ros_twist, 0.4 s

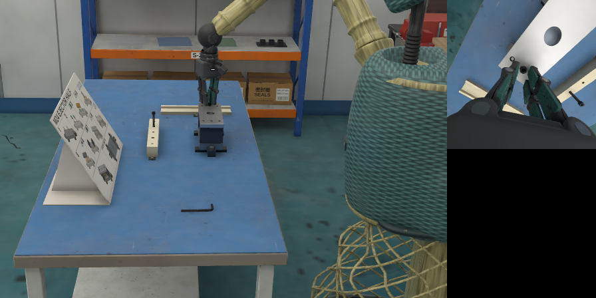R 683 -321 136, 1 0 -100, 80 60 0, 20. Base. Camera 320 1801 922, 13 -90 -42, -99 -15 3

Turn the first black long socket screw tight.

twist: {linear: {x: 0.012, y: 0.028, z: 0.000}, angular: {x: -0.01, y: 0.00, z: 2.19}}
gripper: {position: 0.020}
cmd_vel: {linear: {x: 0.000, y: 0.000}, angular: {z: 0.000}}
